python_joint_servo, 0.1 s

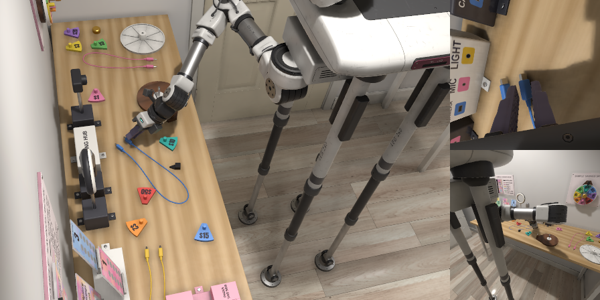R joints 83 97 -117 133 -147 51 -43, 686 -136 32, 62 -6 -78, -70 -48 -52, 18. Torso joints 656. Camera 837 941 1408, -26 -55 -79, -95 28 11
arm.servo_j([1.443, 1.691, -2.045, 2.313, -2.561, 0.885, -0.749])
arm.gripper.move(0.018)
torso.move(0.656)

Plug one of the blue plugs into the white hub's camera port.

arm.servo_j([1.438, 1.671, -2.065, 2.302, -2.590, 0.885, -0.743])
torso.move(0.657)
